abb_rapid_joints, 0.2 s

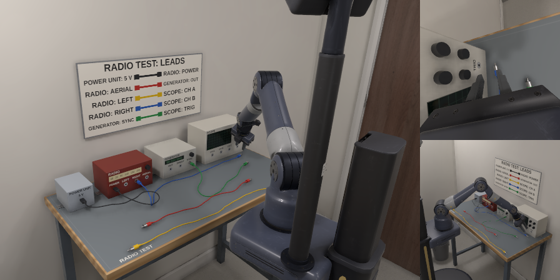R joints 41 62 63 -13 22 59, 570 -467 74, 36 -42 -83, -93 -9 -36, 31. Torso joints 577. Base. Camera -333 875 744, 59 -72 -37, -76 -65 4
MoveAbsJ [40.9,62.4,62.6,-13.1,21.9,59.1], vmax, fine, tool0;
g_MoveTo 30.8;
Set_torso [577.0];
Set_base [0.0,0.0,0.0];

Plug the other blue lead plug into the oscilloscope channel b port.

MoveAbsJ [41.3,64.2,60.7,-15.9,22.0,64.8], vmax, fine, tool0;
